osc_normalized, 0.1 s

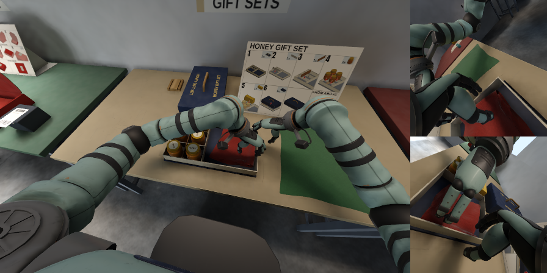R 501 -114 74, 0 1 -100, 43 90 1, 45, tips 13 11 104, 18 68 105, 3 68 105. L 426 -64 73, 0 1 -100, -6 100 1, 45, tips 13 -11 105, 18 -68 106, 4 -68 106. Base. Camera 164 17 511, 56 16 -82, 22 -97 -4

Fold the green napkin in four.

[-0.009, -0.038, 0.001, 0.003, 0.001, -0.086, -0.10, 0.000, 0.000, 0.000, 0.000, 0.000, 0.000, 0.000, 0.000, 0.000, 0.016, 0.015, 0.003, -0.007, -0.001, 0.102, -0.12, 0.000, 0.000, 0.000, 0.000, 0.000, 0.000, 0.000, 0.000, 0.000, 0.000, 0.000, 0.000]
